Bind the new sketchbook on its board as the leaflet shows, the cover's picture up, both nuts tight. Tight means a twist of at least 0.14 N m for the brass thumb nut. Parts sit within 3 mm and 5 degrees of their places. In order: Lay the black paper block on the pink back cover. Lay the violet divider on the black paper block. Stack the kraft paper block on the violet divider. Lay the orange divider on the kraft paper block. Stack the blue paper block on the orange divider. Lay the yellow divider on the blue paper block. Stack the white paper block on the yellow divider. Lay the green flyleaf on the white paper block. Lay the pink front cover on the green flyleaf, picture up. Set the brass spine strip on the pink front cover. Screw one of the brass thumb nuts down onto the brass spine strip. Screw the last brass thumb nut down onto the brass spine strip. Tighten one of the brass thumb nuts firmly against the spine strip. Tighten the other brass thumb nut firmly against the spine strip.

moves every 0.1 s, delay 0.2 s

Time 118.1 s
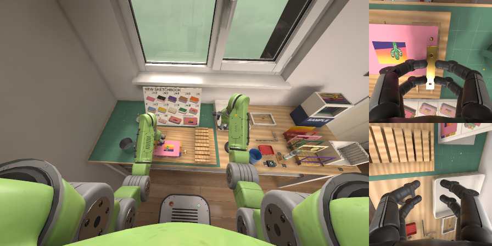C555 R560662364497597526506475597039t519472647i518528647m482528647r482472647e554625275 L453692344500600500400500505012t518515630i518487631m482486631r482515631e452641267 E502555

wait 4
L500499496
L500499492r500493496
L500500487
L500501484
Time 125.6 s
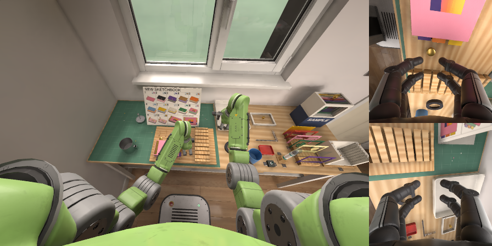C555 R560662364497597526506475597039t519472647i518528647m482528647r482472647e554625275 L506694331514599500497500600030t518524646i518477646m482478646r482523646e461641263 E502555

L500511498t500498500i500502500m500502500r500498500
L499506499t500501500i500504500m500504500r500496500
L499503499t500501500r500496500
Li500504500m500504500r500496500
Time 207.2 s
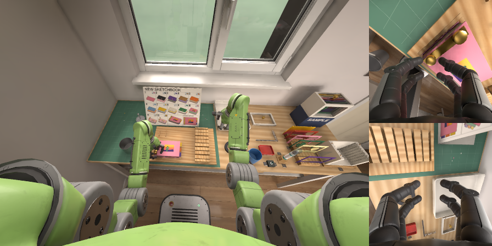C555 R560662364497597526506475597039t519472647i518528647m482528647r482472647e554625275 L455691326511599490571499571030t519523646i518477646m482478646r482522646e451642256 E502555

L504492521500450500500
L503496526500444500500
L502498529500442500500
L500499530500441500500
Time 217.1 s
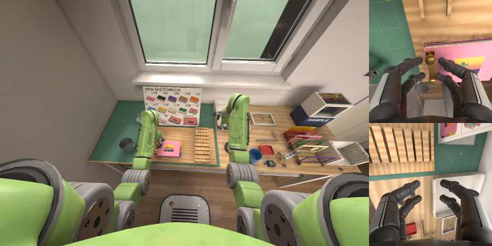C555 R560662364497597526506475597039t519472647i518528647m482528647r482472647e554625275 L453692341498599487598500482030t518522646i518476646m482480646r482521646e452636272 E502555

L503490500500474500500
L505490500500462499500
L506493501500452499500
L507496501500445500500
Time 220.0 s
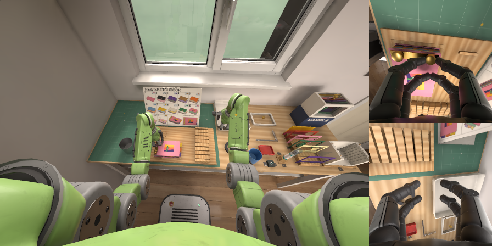C555 R560662364497597526506475597039t519472647i518528647m482528647r482472647e554625275 L458692345514599500504500600016t518516646i518484646m482494643r482506643e451642269 E502555

L499500496500525500500t500483493i500526488m500516492r500484492
L499500497500515500500
hold
hold
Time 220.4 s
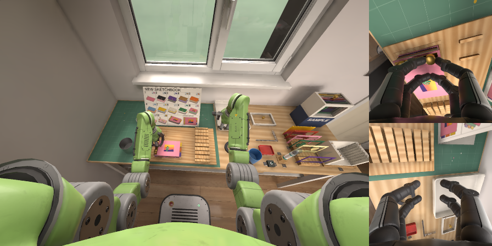C555 R560662364497597526506475597039t519472647i518528647m482528647r482472647e554625275 L458692344513599495537500593016t519515646i518484646m482495643r482505643e451641270 E502555

hold
L499500499500507500500
L499500498500514500500
L498500497500524500500
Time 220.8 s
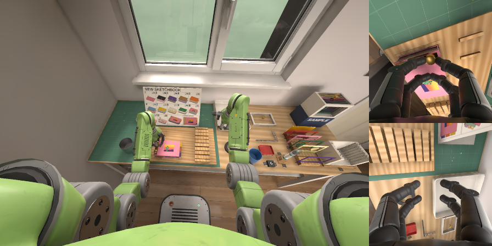C555 R560662364497597526506475597039t519472647i518528647m482528647r482472647e554625275 L458692343513599495539500592016t519515646i518484646m482495643r482505643e451641270 E502555

L497500496500531499500
L497500496500529499500e500500504
L497500497500521500500
L498500499500511500500
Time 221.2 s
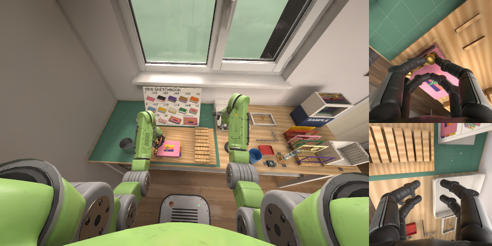C555 R560662364497597526506475597039t519472647i518528647m482528647r482472647e554625275 L457692342510599490571499570016t519515646i518484646m482495643r482505643e451640272 E502555

hold
hold
L500500499
L500500499501501500500
L499500499501507500500
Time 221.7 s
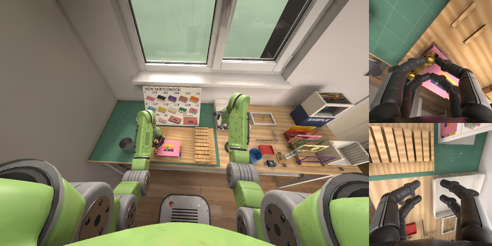C555 R560661364497597526506475597039t519472647i518528647m482528647r482472647e554625275 L456691342509599489577499563016t519515646i518484646m482495643r482505643e451639272 E502555

L498500498500514500500i501526488
L497500498500524500500i501526488
L496500498500530500500i502526488
L496500498500528500500i502526488
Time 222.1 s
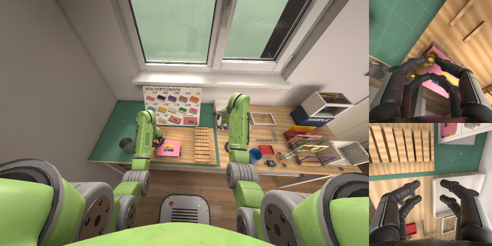C555 R560661364497597526506475597039t519472647i518528647m482528647r482472647e554625275 L456691342508599489585499553016t519515646i518484646m482495643r482505643e451639272 E502555

L497500499500521500500i502526488
L499500498500511500500i502526488
L500500498500504500500i502526488
Li502526488
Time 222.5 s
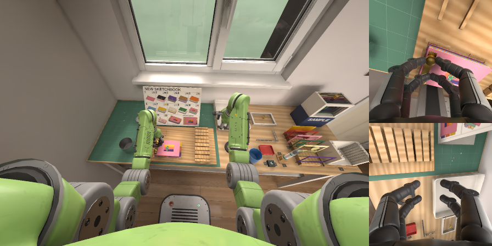C555 R560661364497597525506475597039t519472647i518528647m482528647r482472647e554625275 L454691341504599487598499521016t519515646i518484646m482495643r482505643e452637272 E502555

Li502526488
Lt499487495i502520492m500512494r500488494
Lt500495498i501507498m500504498r500496498
Lt500501500i500499500m500499500r500501500
Lt500501500i500499500m500499500r500501500
Lt500502500i500499500m500499500r500501500
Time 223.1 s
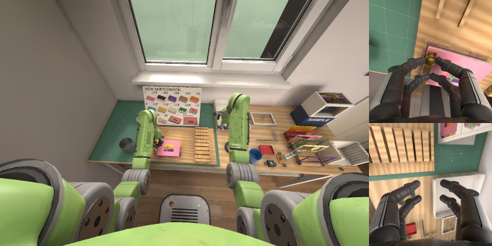C555 R560661364497597526506475597039t519472647i518528647m482528647r482472647e554625275 L454691341503599487598499520018t519516646i518482646m482494643r482507643e452637272 E502555

L500499499t500502500i500499500m500498500r500502500
Lt500506500i500495500m500492501r500508501
Lt499505500i500494500m500488502r500511502
Lt499503500i500496500m500489502r500511502
Li500499500m500492502r500508502
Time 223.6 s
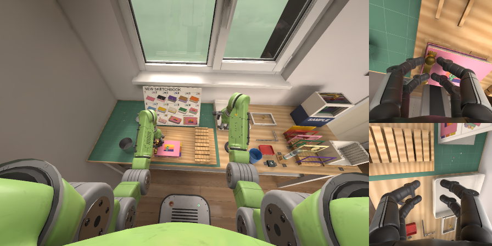C555 R560661364497597526506475597039t519472647i518528647m482528647r482472647e554625275 L454691341503599487598499520024t519520646i518480647m482490643r482510644e452637272 E502555

Li500501500
L501496499500496500500m500497501r500503501
L501493498500489500500
L502490494500476500500
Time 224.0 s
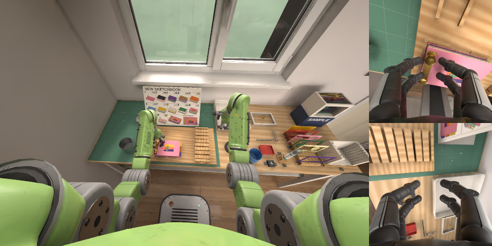C555 R560661364497597526506475597039t519472647i518528647m482528647r482472647e554625275 L454691341503599487598499520031t518523646i518477647m482479646r482521646e452637272 E502555

L503490489500464500500
L504493482500453500500
L503497477500446500500
L502500476500442500500
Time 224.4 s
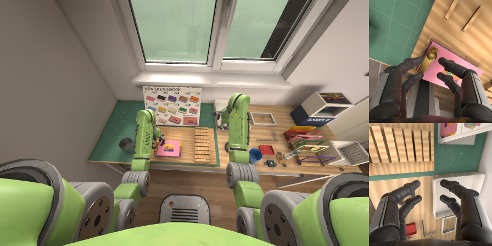C555 R560661364497597526506475597039t519472647i518528647m482528647r482472647e554625275 L456687338508599489583499555030t518523646i518477647m482478646r482522646e451639267 E502555

L501501480499443500500
L501502487499449499500
L500502493500458499500
L500502498500472500500
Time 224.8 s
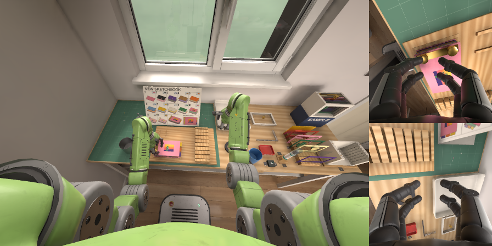C555 R560661364497597526506475597039t519472647i518528647m482528647r482472647e554625275 L457687331513599497528499596030t518523646i518477647m482477646r482522646e451643258 E502555

L499501499499486500500
L500500500500495500500
hold
L500499499500500500500
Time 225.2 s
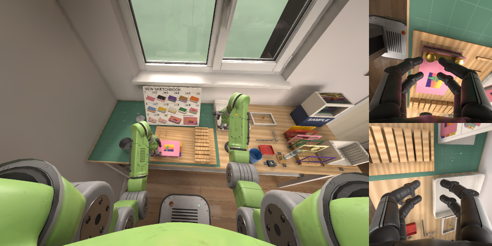C555 R560661364497597526506475597039t519472647i518528647m482528647r482472647e554625275 L457688329514599503486499599030t518523646i518477647m482477646r482522646e451645253 E502555

hold
hold
hold
L500502499
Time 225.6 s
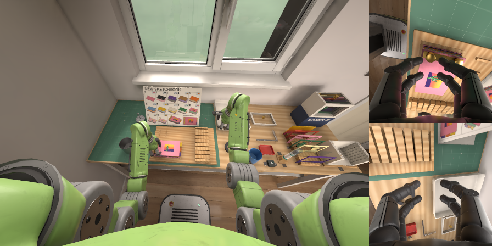C555 R560661364497597526506475597039t519472647i518528647m482528647r482472647e554625275 L457688329514599503484500599030t518523646i518477647m482477646r482522646e451645253 E502555

L501503499t500498500i500503500m500502500r500498500
L501505499t500492500i500508500m500508500r500492500
L500506499t500496500i500502500m500502500r500498500
L500506499t500495498i500508497m500508497r500491497
